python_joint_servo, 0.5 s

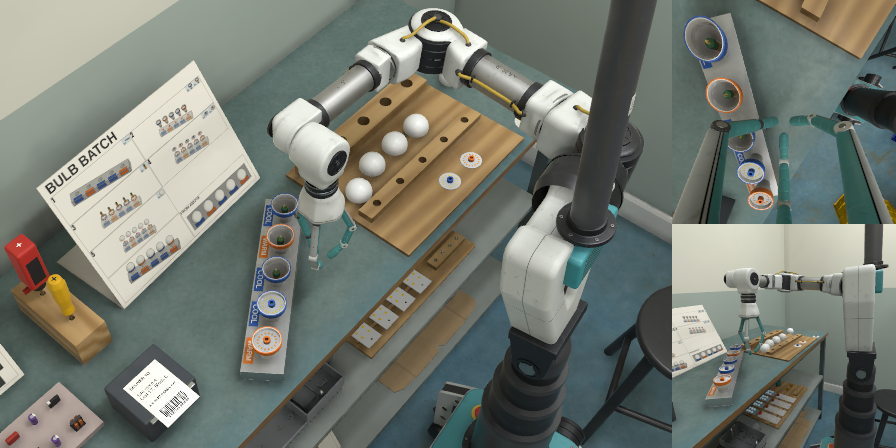R joints 98 14 -89 98 -88 91 94, 435 92 100, 1 1 -100, -99 17 0, 21, tips 0 -17 199, 15 8 199, -15 8 199. Torso joints 293. Base. Camera -160 900 1488, 35 -50 -79, -82 -57 0
arm.servo_j([1.703, 0.250, -1.547, 1.714, -1.527, 1.592, 1.638])
arm.gripper.move(0.021)
arm.move_thumb(0.000, -0.017, 0.199)
arm.move_index(0.015, 0.008, 0.199)
arm.move_middle(-0.015, 0.008, 0.199)
torso.move(0.293)
base.move(0.000, 0.000, 0.000)

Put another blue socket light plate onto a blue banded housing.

arm.servo_j([1.682, 0.623, -1.563, 2.016, -1.536, 1.580, 1.735])
torso.move(0.296)
